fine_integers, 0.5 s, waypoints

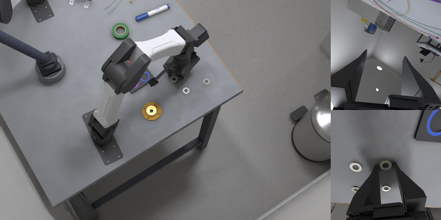R 373 -224 13, 6 2 -100, -41 91 0, 34. L 280 324 109, 93 -29 -22, 22 93 -30, 75. Camera 34 -789 1574, 16 29 -95, 89 -45 1
37251,-22401,1334,-6547,30123,120,3426,28012,32386,10906,-60,18168,-4367,7500

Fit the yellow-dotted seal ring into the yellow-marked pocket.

36627,-22310,1934,-6665,30168,113,2165,28013,32395,10899,-66,18170,-4366,7500
